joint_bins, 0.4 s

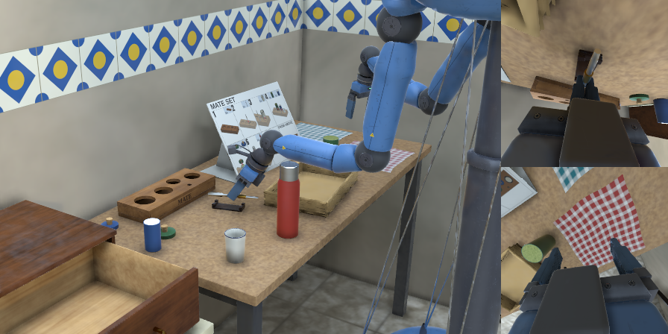R joints 5 24 90 0 -105 -2, 603 -260 179, 17 -1 -99, -5 -100 0, 94. L joints 19 1 92 -11 -61 -160, 523 406 49, 45 32 -83, -59 81 0, 7. Torso joints 754. Base. Camera -965 1555 866, 72 -59 -36, -63 -77 0

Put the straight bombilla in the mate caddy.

128 128 128 128 128 128 255 128 154 151 130 42 158 1 128 128 128 128
